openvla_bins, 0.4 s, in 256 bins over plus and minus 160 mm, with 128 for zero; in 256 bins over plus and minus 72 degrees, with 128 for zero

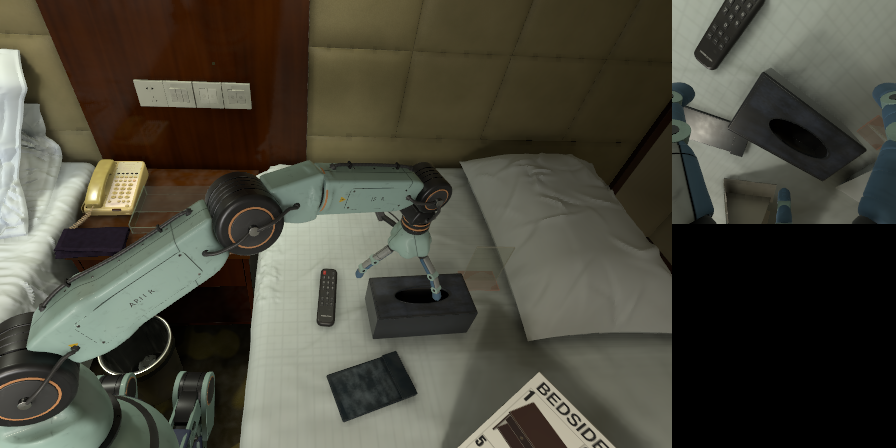R 151 108 929, -8 71 70, 97 -11 22, 142, tips 0 -101 134, 87 51 134, -87 51 134. Base. Camera 1444, 7 -70 -71

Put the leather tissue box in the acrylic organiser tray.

137 161 135 128 135 135 255 128 128 128 128 128 128 128 128 128 128 128 128
